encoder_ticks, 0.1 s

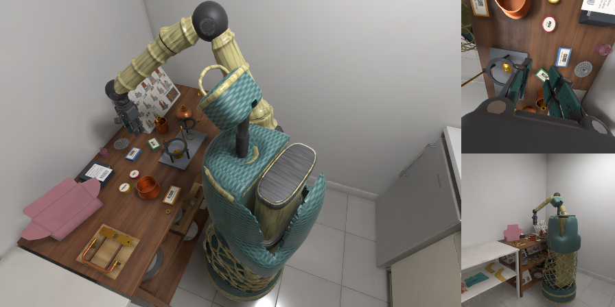R joints 157 -5 33 106 -10 -53 120, 619 89 263, -1 -1 -100, 99 14 -1, 33. Torso joints 545. Base. Camera -254 440 1091, 39 -49 -78, -79 -62 -1
3834,1990,2421,3249,1929,1441,3418,33,545,0,0,2048

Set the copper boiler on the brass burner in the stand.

3840,1994,2424,3245,1929,1432,3418,33,520,0,0,2048
